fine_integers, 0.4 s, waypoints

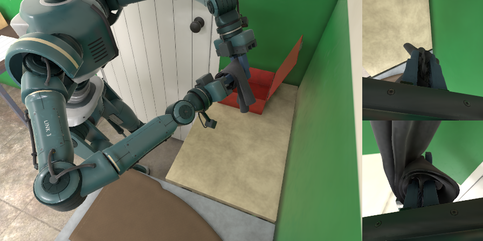R 545 -137 329, 67 74 3, -55 52 -65, 5. L 579 -117 313, 38 -34 -86, 63 -58 51, 14. Base. Camera 457 -685 752, -8 65 -75, 100 8 -4
54520,-13652,32917,-10753,11019,980,509,57920,-11659,31310,24175,10618,2943,1445,0,0,0

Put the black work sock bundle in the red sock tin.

54708,-13771,33022,-10837,10965,884,2009,57773,-11647,31157,24269,10647,2873,726,-15,-1,0
